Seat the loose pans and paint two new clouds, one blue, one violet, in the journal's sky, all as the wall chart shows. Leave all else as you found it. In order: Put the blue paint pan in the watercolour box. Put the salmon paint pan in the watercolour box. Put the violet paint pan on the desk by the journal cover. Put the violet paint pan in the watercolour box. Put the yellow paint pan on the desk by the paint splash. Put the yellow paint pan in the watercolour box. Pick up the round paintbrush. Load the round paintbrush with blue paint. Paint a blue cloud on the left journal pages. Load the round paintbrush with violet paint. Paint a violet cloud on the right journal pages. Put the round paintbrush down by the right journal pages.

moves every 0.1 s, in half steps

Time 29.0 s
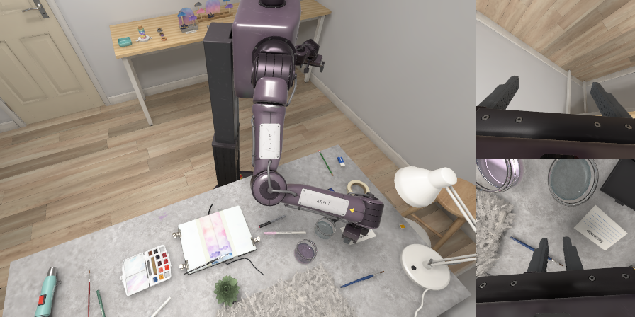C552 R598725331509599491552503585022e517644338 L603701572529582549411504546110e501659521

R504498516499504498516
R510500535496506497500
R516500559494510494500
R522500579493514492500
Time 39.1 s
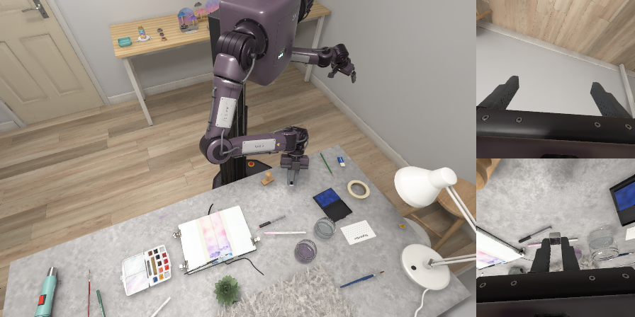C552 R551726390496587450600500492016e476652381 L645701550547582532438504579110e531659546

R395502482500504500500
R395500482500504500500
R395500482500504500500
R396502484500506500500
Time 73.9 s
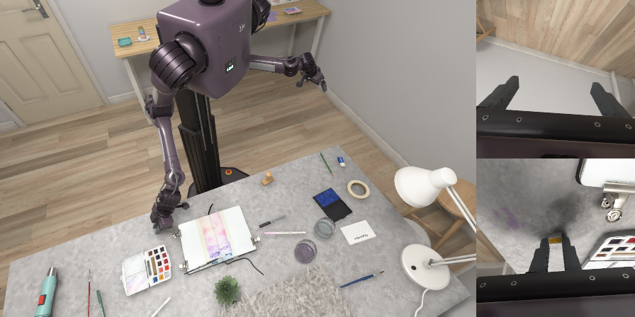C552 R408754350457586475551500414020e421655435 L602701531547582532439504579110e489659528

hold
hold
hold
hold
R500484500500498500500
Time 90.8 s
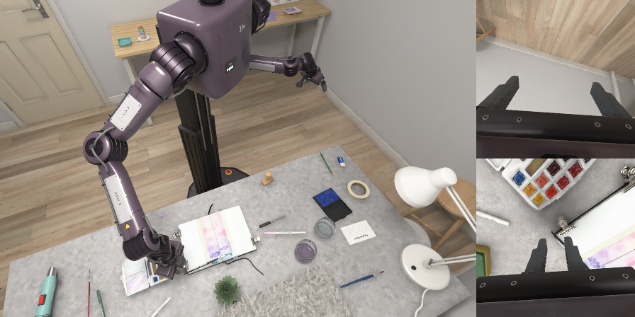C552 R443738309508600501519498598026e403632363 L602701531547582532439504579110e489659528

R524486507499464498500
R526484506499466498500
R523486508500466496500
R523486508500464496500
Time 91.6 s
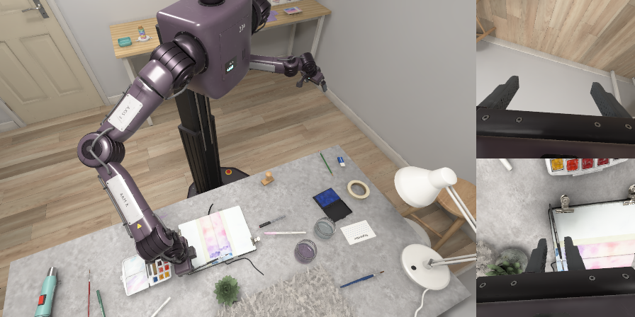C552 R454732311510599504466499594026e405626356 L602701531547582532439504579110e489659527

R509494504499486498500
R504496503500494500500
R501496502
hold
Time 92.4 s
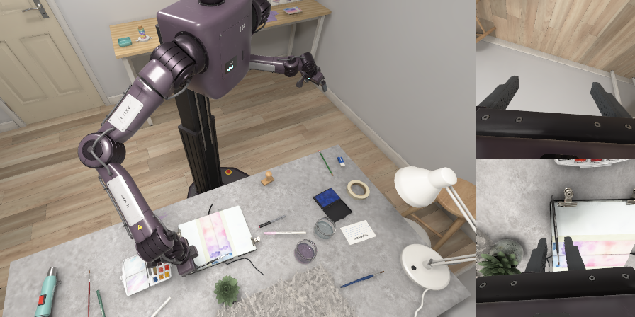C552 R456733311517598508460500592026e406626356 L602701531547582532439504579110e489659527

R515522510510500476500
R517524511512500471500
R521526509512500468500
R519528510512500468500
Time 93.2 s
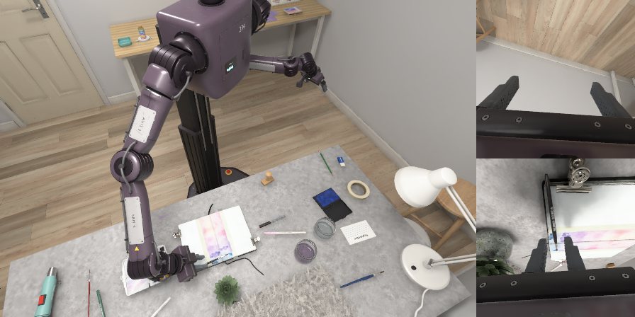C552 R465746315557578525460500592026e422639353 L602701531547582532439504579110e489659528

R508518507505502488500
R502518508504500491500
R500514500502500495500
R498514496
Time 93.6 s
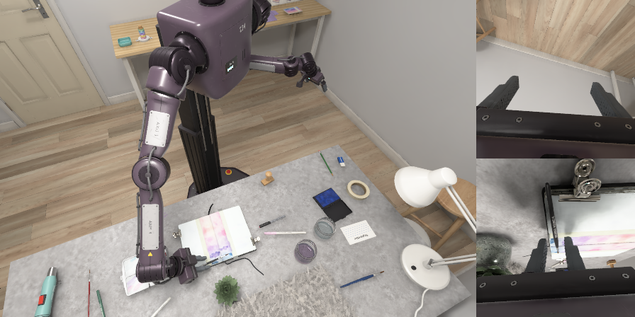C552 R466749315561574527460500592026e436641349 L603701531547582532439504579110e489659527

R499514503500500500500
hold
hold
R496500502500500500474
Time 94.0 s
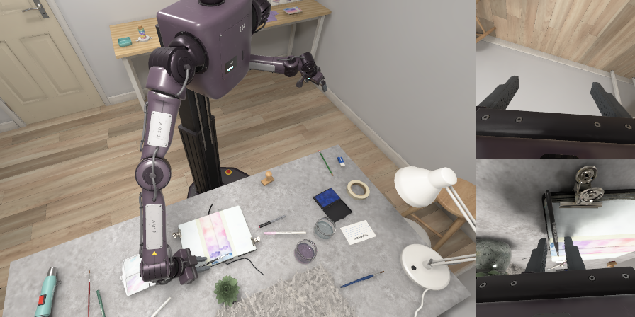C552 R466751315562574527460500592026e437642349 L602701531547582532439504579110e489659527

hold
hold
hold
hold
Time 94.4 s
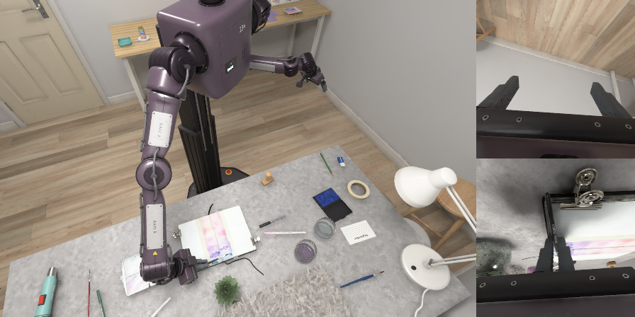C552 R466751315562574527460500592006e438642349 L602701531547582532439504579110e489659527

hold
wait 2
R500484500496500502500e504498498
R501472497492498502500e509498495
R500470491490498503500e512496493
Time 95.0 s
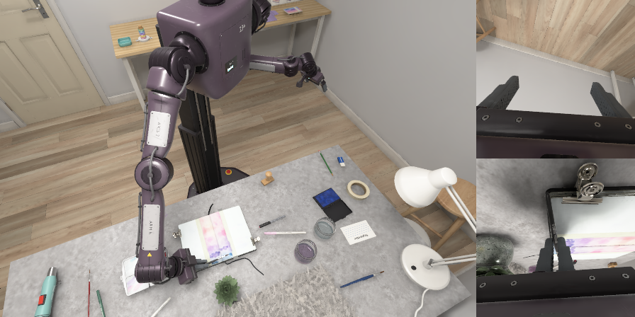C552 R465749314561576524460503592006e439642349 L602701531547582532439504579110e489659527

R500476491492498502500e511494492
R507482512499496498500e506494494
R528490530504492495500e476514520
R527490524502494495500e439534551
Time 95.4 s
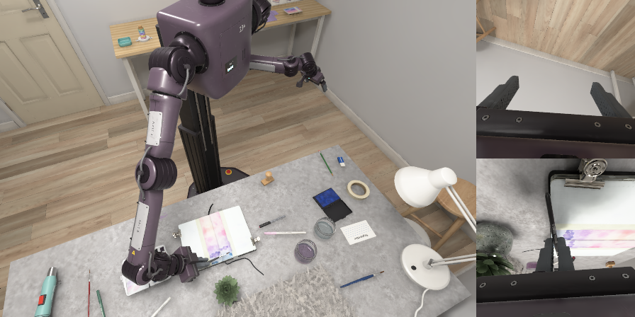C552 R469745316560575526457504590006e438642349 L602701531547582532439504579110e489659527

R495478498494500501500e423536564
R484472488490502503500
R493476492492500502500
R504482500
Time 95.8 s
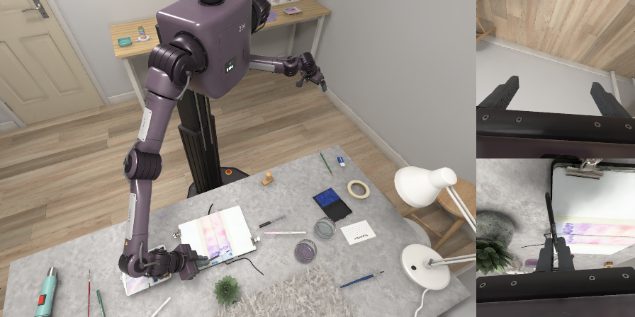C552 R467741315559577522456508589006e425648360 L602701531547582532439504579110e489659527

R507484501496498500500
R507484501496498500500
R513476502491496500500
R528462505480492502500
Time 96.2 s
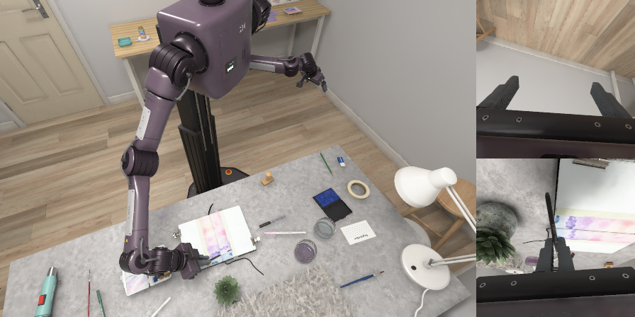C552 R469737315558579520454512588006e421649365 L602701531547582532439504579110e489659527

R540450506472490504500e454506550
R552448508471488505500e454492536
R563450511469484506500e467494527
R566452512468484504500
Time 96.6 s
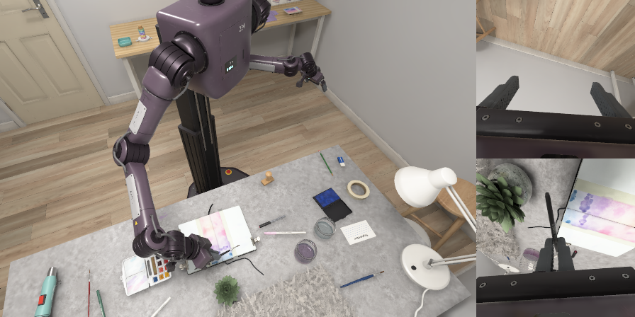C552 R480727316553584507445528579006e412649374 L602701531547582532439504579110e489659528

R566456512468486504500
R568460513468486504500
R571462518468486504500
R574466519466486505500
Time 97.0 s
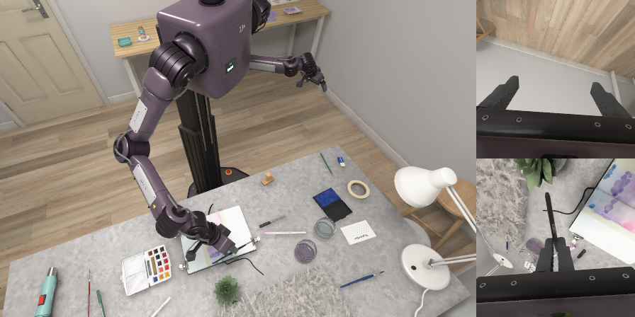C552 R496718319550586492436544563006e411651379 L602701531547582532439504579110e489659528

R578472522466486505500
R583478523468486504500
R586482524468486504500
R585486527466486505500
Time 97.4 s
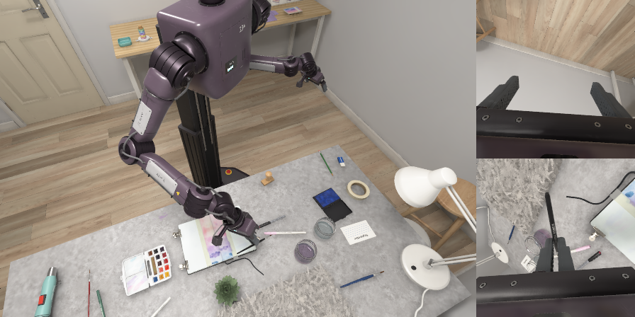C552 R514713324549584476428554543006e414653380 L602701531547582532439504579110e489659528

R588486528466484505500
R588488528468484504500
R586488528468486504500
R585490531466486505500e549506464
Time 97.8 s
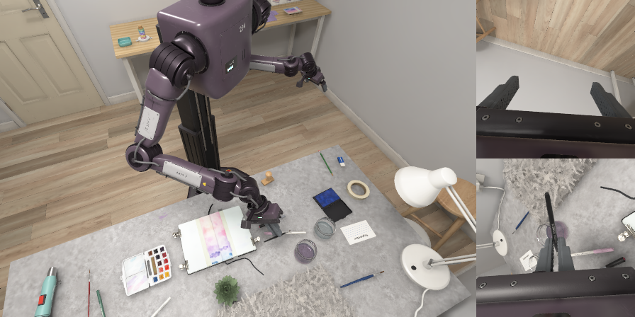C552 R534710330549578461422559520006e421655374 L602701531547582532439504579110e489659528

R586492533466486505500e562508467
R586492533468486504500
R586494533467486506500
R589498534467486506500
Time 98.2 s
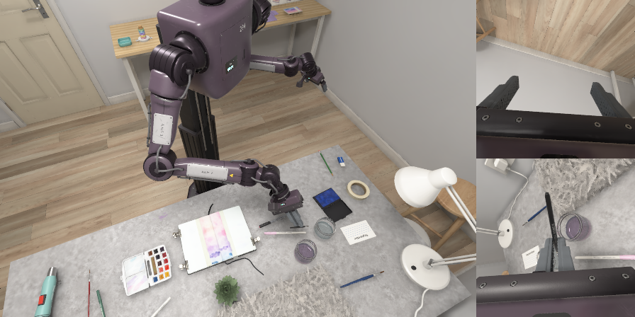C552 R554709337551569448418558496006e437656366 L602701531547582532439504579110e489659527

R592502535468486504500
R586506533470486503500
R574508531474490503500
R555508525483492502500
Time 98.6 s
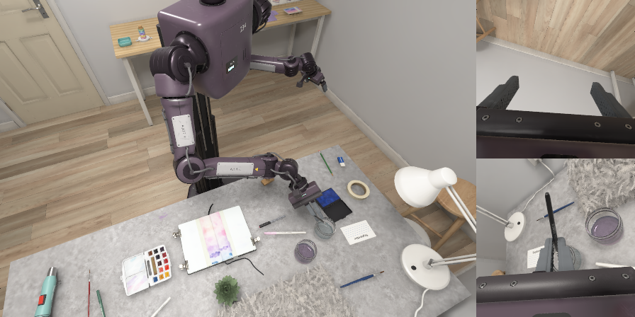C552 R573711344554558439418552476006e459657366 L603702531547582532439504579110e488659527

R536506517489494501500
hold
R501500502
hold
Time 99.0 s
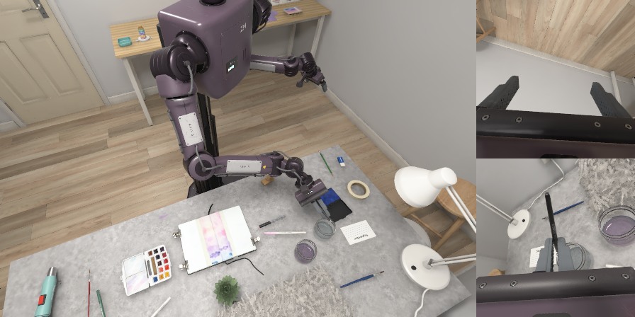C552 R579712346556555438418550471006e465657368 L603702531547582532439504579110e488659527

hold
hold
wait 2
R495500498
hold
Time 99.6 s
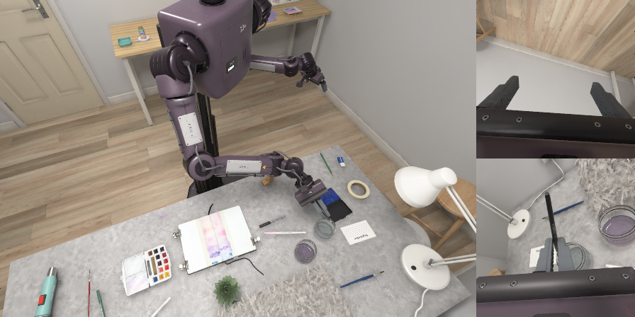C552 R578712346556555438418550471006e465657367 L603702531547582532439504579110e488659527

R497498499
hold
hold
R497506499
R497518499
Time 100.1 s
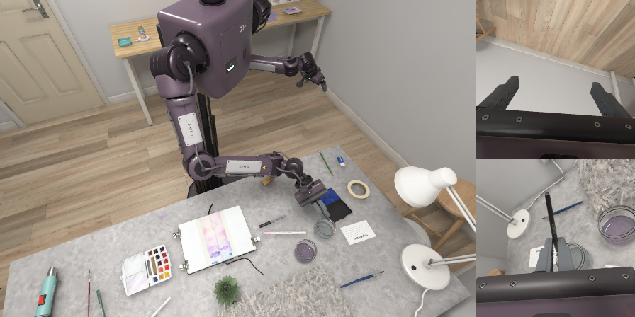C552 R578712346556555438418550471006e465657368 L603702531547582532439504579110e488659527

R497532499
R497546499
R498556501
R497558499
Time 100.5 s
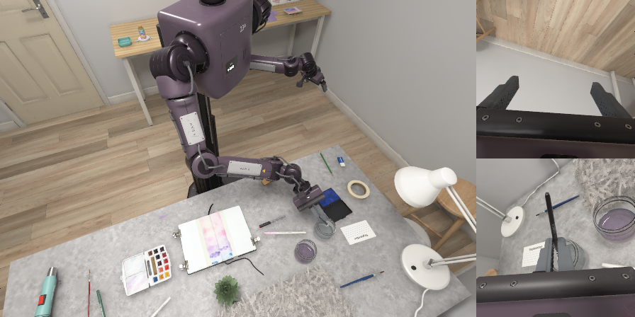C552 R578722346556555438418550471006e467659371 L603701531547582532439504579110e488659527

R497548499
R496534500
R497518490
R502506474
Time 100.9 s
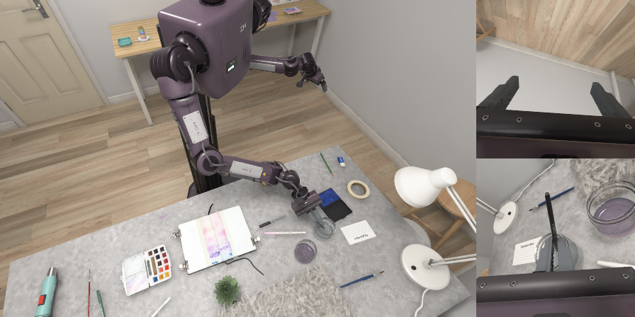C552 R578731345556555438418550471006e470660374 L603702531547582532439504579110e488659527

R495500491
R482498537
R488498541
R514496504500500500500
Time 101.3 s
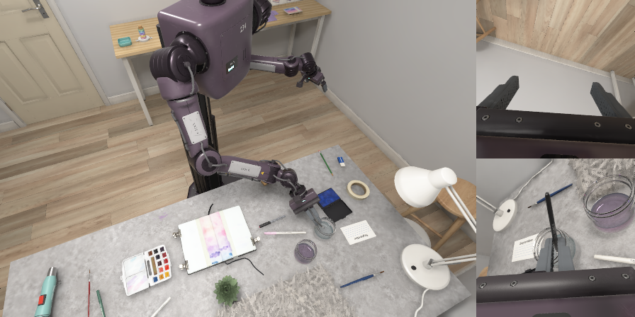C552 R577731348556555438418550471006e469660375 L603701531547582532439504579110e488659527

R520498473
R505500459
R485500485
R475496534
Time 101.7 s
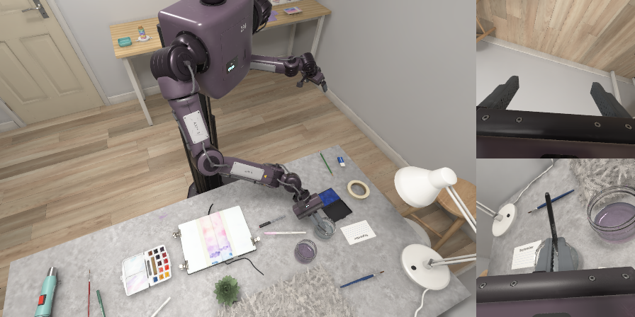C552 R579731343556556438418550471006e470660374 L603702531547582532439504579110e488659527

R486498542
R514498504
R520498473
R506498460
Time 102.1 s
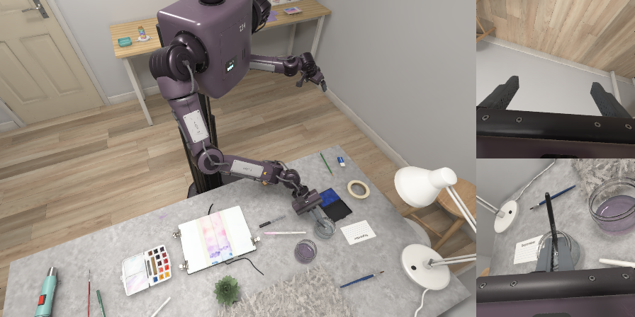C552 R579731346556555438418550471006e471660375 L602702532547582532439504579110e488659527

R486500487
R475498534
R483498539
R503496501
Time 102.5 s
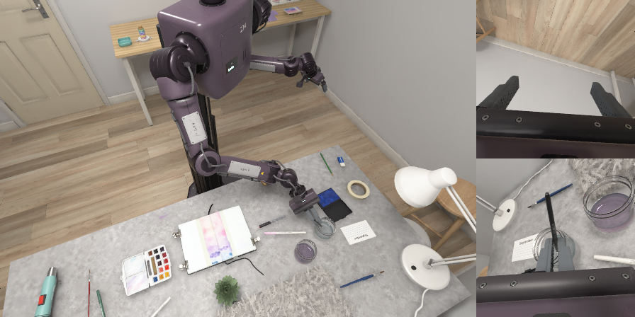C552 R576731348556555438418550471006e468660375 L602701531547582532439504579110e488659527

R513498482
hold
hold
hold
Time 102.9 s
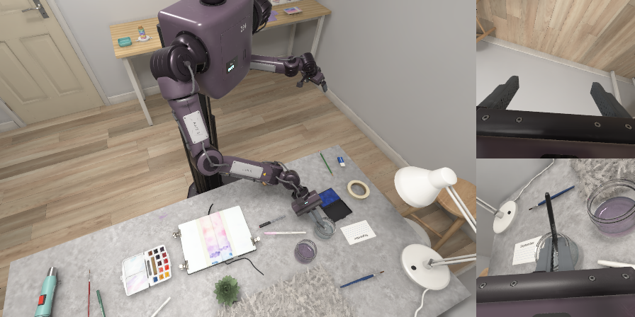C552 R578731346556556438418550471006e470660375 L603702531547582532439504579110e488659527

R496498500
hold
R498496501
R499480498
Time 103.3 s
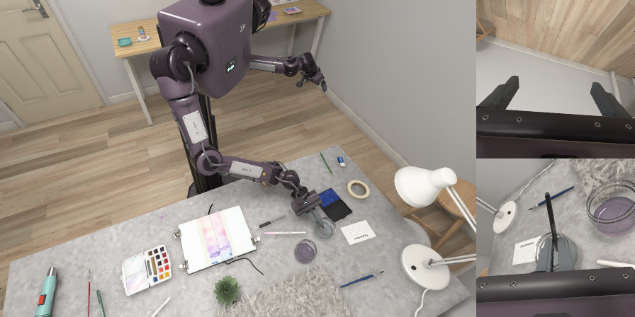C552 R578731346556555438418550471006e470660374 L603701531547582532439504579110e488659527

R497462499
R498436501
R493418499
R480412493
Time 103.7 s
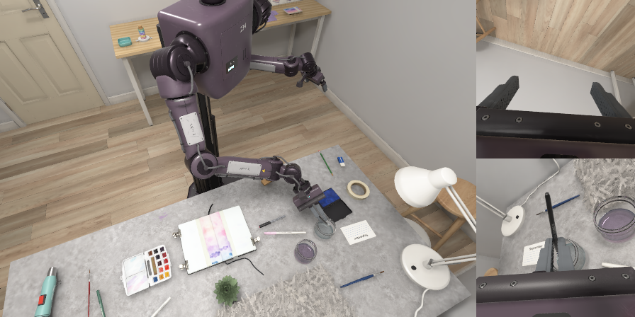C552 R578718346556556438418550471006e465658369 L603702531547582532439504579110e488659527

R459424488
R430456481e433488468
R409486474
R398500471
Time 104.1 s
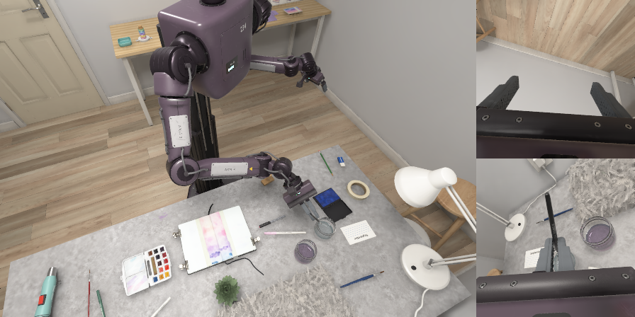C552 R564707342556556438418550471006e450655361 L603702531547582532439504579110e488659527

R398504471
R398506471
R399506473
R400506475
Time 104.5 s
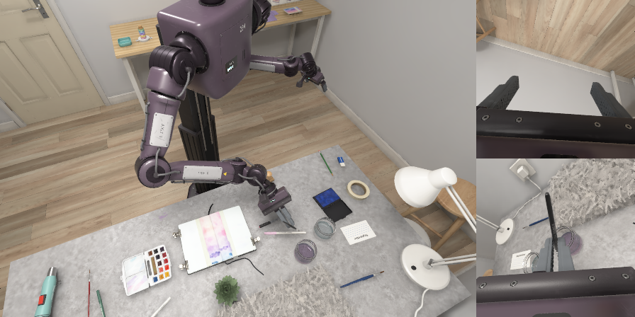C552 R541708336556556438418550471006e431646355 L602701531547582532439504579110e488659527

R399508473
R399510473
R399510473
R399510473
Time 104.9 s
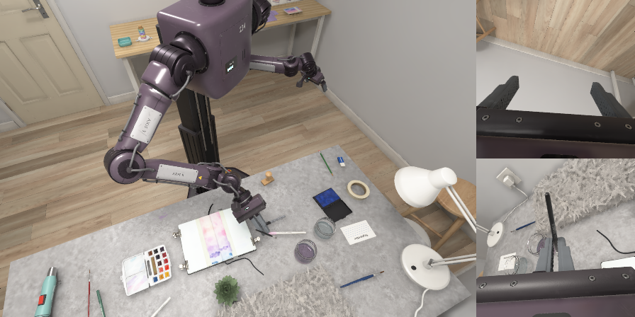C552 R519710329556555438418550471006e418631350 L602701531547582532439504579110e489659527

R402510474
R402512474
R400512475
R400510475
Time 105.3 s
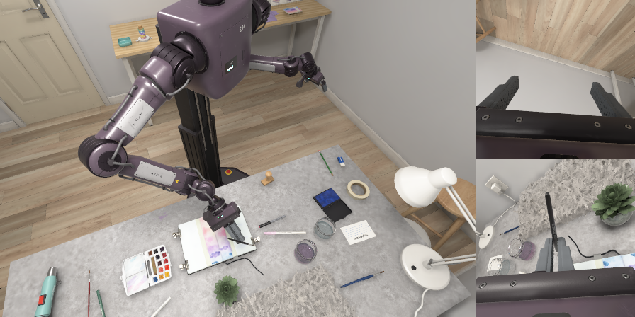C552 R497713323556555438418550471006e412618346 L602701531547582532439504579110e489659527

R400510475
R399510473
R399510473
R402510474
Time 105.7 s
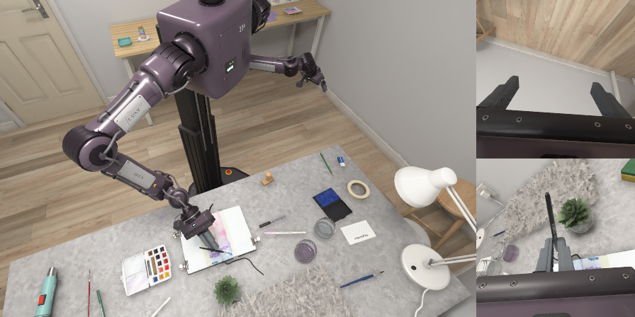C552 R474715317556555438418550471006e410608344 L602701531547582532439504579110e489659528

R401510476
R400510475
R400510475
R400510475
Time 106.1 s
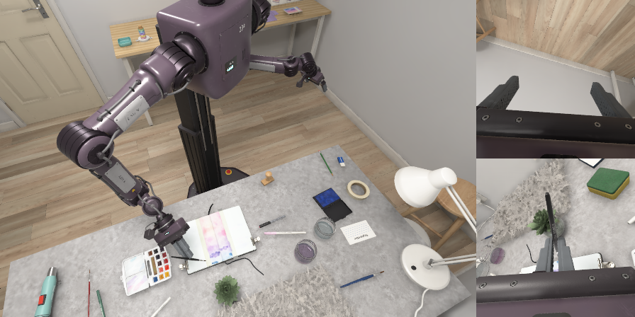C552 R452718311556556438418550471006e409606345 L602701531547582532439504579110e489659528

R400510475
R400510475
R401510476
R401512476
